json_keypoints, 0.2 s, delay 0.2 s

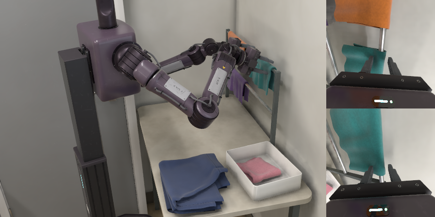R 679 -225 428, 87 -24 -42, 40 -11 91, 43. L 732 -31 424, 93 -26 -26, 25 -7 97, 43. Base. Camera -344 -1450 1081, 34 81 -47, 91 -42 -7
{"right": {"points": [573.6, -195.4, 478.4, 665.8, -221.1, 399.4, 691.4, -228.1, 456.7]}, "left": {"points": [620.2, -0.1, 455.1, 739.8, -33.1, 454.7, 724.3, -28.9, 394.1]}, "base": [0.0, 0.0, 0.000]}

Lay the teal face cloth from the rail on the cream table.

{"right": {"points": [584.6, -199.2, 472.9, 676.9, -224.8, 394.0, 702.4, -231.8, 451.3]}, "left": {"points": [632.3, -3.7, 451.2, 751.9, -36.7, 450.8, 736.4, -32.5, 390.3]}, "base": [-0.2, 0.1, 0.000]}
